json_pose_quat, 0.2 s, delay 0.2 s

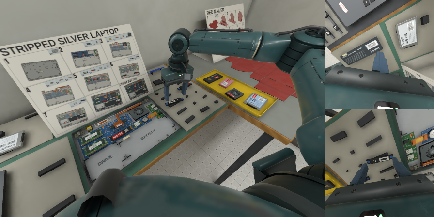R 480 -218 54, 0 0 -100, -10 99 0, 71. L 368 369 110, -1 0 -100, 92 -38 -1, 0. Base. Head -20 46. Camera 105 -27 400, 66 -24 -72, -34 -94 0
{"right": {"position": [0.480, -0.218, 0.054], "rotation": [0.000, 0.051, -0.999, -0.001], "gripper": 0.071}, "left": {"position": [0.368, 0.369, 0.110], "rotation": [0.001, -0.831, -0.556, 0.004], "gripper": 0.000}, "base": [0.000, 0.000, 0.000], "head": [-0.346, 0.800]}

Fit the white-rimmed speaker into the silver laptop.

{"right": {"position": [0.480, -0.218, 0.034]}}
